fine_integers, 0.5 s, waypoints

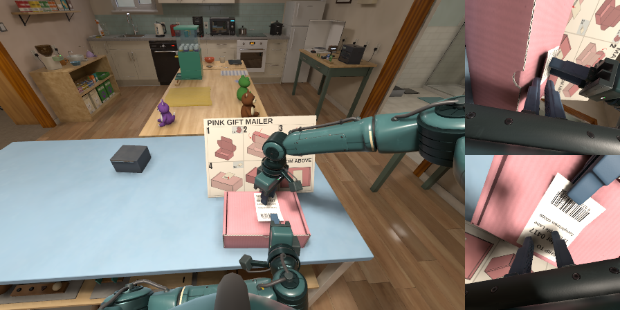R 503 -117 93, 0 -1 -100, -72 69 -1, 30. L 417 -122 95, 93 -7 -35, 35 1 94, 9. Base. Head 0 39. Camera 114 0 585, 78 0 -63, 0 -100 0
50253,-11724,9287,-12364,28879,-126,3033,41710,-12197,9523,14776,14269,9507,915,0,0,0,-5,6794

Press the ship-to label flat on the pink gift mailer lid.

50287,-11727,9035,-12416,28892,-64,3033,39641,-12235,9329,14890,14426,9365,1427,-2,1,0,-3,6793
